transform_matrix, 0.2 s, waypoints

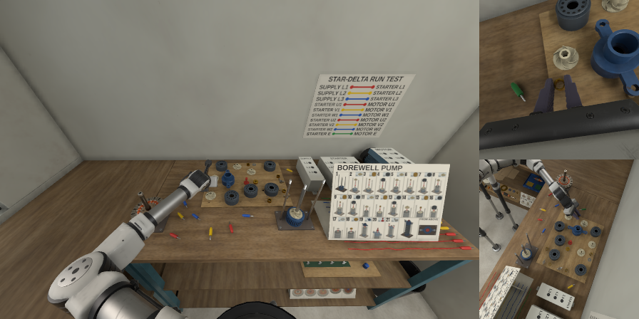R 793 319 38, 66 18 -73, 25 -97 -1, 19. Base. Camera 255 21 625, 78 19 -59, 24 -97 0
matrix: 0.705 0.249 0.664 0.793 0.173 -0.968 0.180 0.319 0.688 -0.012 -0.726 0.038; gripper: 0.019
base: 0.000 0.000 0.000

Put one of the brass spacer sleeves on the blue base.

matrix: 0.706 0.249 0.663 0.789 0.173 -0.968 0.180 0.287 0.687 -0.012 -0.727 0.072; gripper: 0.008
